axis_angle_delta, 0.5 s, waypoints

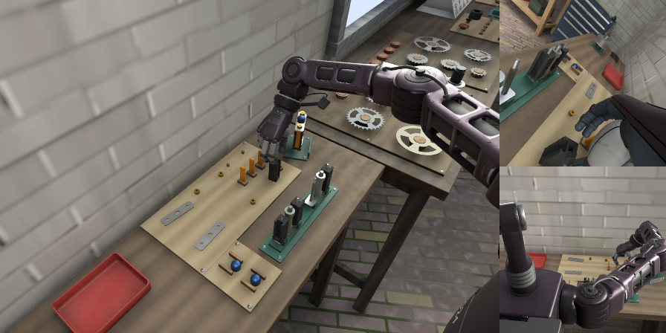R 561 -263 955, 0 0 -100, -1 100 0, 33, tips 13 16 104, 20 62 105, 6 62 105, -8 34 55, -18 33 49. Base. Camera 223 276 1536, 44 -56 -70, -79 -62 1

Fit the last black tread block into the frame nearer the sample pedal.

position: 0.0 0.0 -2.0; rotation: 0.12 0.10 0.99 0.5; gripper: 3.3; thumb: 0.0 0.0 0.0; index: 0.0 0.0 0.0; middle: 0.0 0.0 0.0; little: 0.0 0.0 0.0
base: 0.0 0.0 0.0
